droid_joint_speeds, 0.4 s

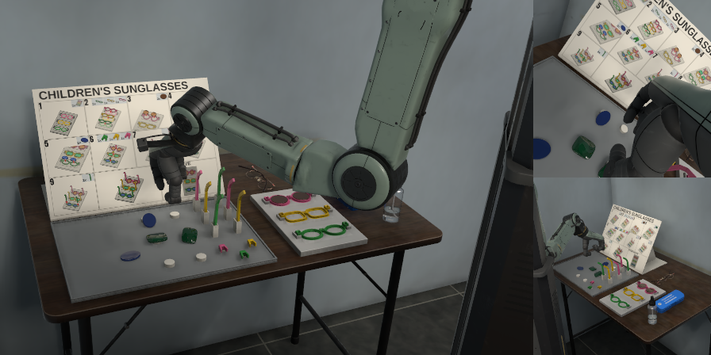R joints 11 1 100 -22 -70 36, 560 -146 112, -1 -1 -100, 71 -70 0, 23, tips 23 27 129, 23 85 130, 8 52 89, -13 48 80. Torso joints 725. Base. Camera 8 897 722, 27 -86 -43, -94 -33 6

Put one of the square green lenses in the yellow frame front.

[-0.12, 0.07, -0.56, -0.18, 0.38, 0.42, 0.80, 0.000, 0.000, 0.000, 0.000, 0.000, 0.000, 0.000, 0.000, 0.000, 0.000, 0.000, 0.000, 0.000, 0.000, 0.000, 0.000]
